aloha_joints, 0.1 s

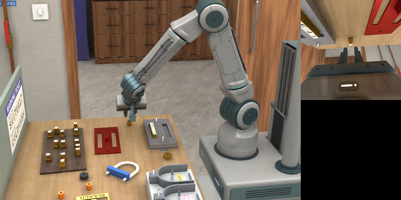R joints -19 16 -24 126 -49 47 -58, 443 -161 60, 0 -64 -76, 100 1 0, 21. Torso joints 429. Base. Camera 578 1313 737, -13 -91 -39, -99 14 0
[-0.331, 0.275, -0.423, 2.203, -0.851, 0.826, -1.020, 0.19, 0.429, 0.000, 0.000, 0.000]

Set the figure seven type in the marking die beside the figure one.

[-0.133, 0.221, -0.356, 2.136, -0.487, 0.776, -1.442, 0.19, 0.429, 0.000, 0.000, 0.000]
